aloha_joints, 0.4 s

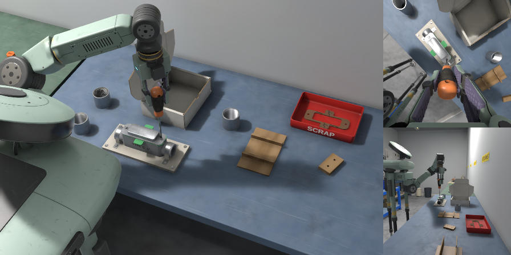R joints -59 120 56 108 49 108 -117, 573 -49 240, 0 0 -100, 79 -62 0, 31. Torso joints 589. Base. Camera -342 -640 1249, 61 32 -72, 43 -90 -5
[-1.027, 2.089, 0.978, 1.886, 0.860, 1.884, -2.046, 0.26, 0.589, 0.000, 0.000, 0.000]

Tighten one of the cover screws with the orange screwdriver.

[-0.936, 1.971, 0.925, 1.894, 0.924, 1.987, -1.527, 0.00, 0.590, 0.000, 0.000, 0.000]
